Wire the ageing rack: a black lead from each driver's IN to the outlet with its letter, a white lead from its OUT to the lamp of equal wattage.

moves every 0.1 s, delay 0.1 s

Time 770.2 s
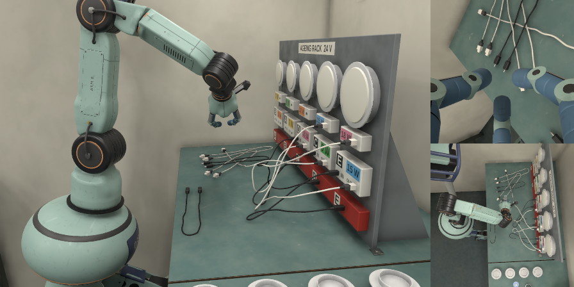C517 R506561510503568574508573432024t500480647i517510647m483510647e427478475

B499467500
B500470500
B500473500
B500477500
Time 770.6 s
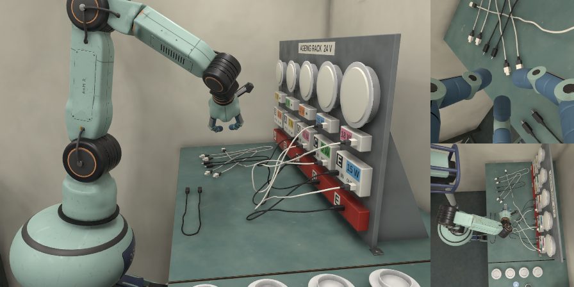C517 R506561497503567574508573432024t500480647i517510647m483510647e428478465

B500481500
B500485500
B499490500
B499495500
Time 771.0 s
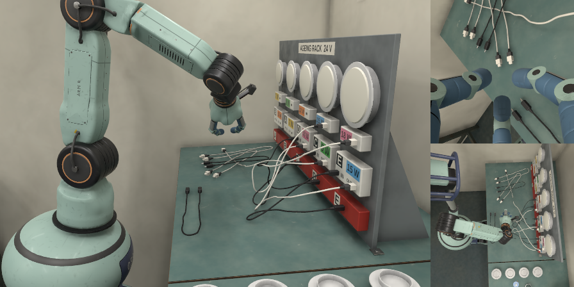C517 R507561487503567574508573433024t500480647i517510647m483510647e428478455

hold
hold
hold
hold
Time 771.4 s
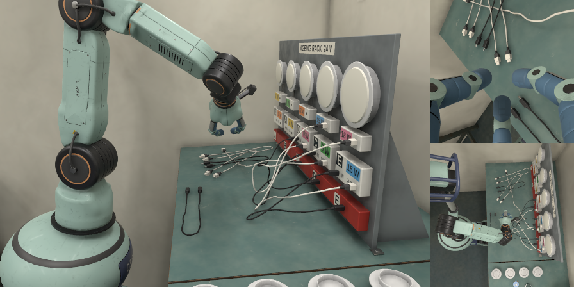C517 R507561487503568574508573432024t500480647i517510647m483510647e428478454

R499505507501497502500
R498510516502494503500
R497513523501490504500
R493513528501486504500
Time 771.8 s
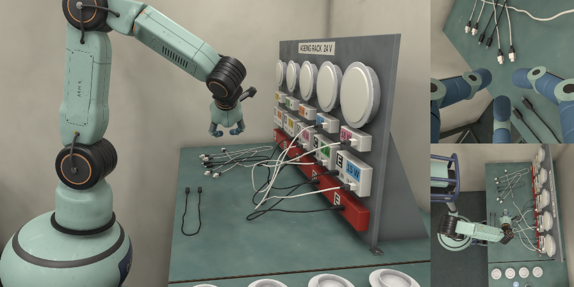C517 R506564491496566575510575434024t500480647i517510647m483510647e433479454

R490513532501482503500
R487512534500478502500
R487510535500475501500
R488508534500474500500
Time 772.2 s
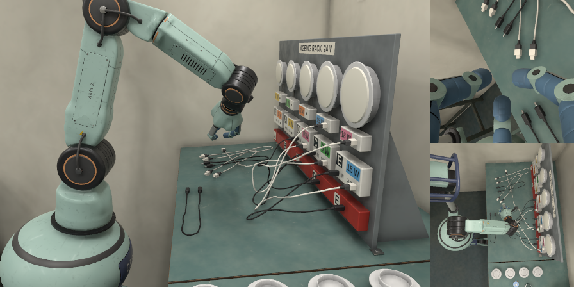C517 R500569506471566569526575439024t500480647i517510647m483510647e445482455

R490507533500474499500
R493506532500474497500
R497507531500474496500
R501508531500474496500
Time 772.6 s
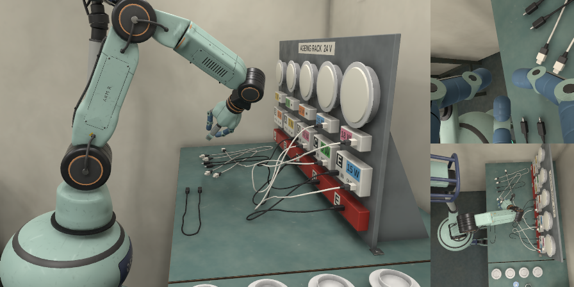C517 R494572520448568552550574455024t500480647i517510647m483510647e456488462

R505511532500474495500
R509514533499475494500
R515520534499475494500
R519527534498476494500
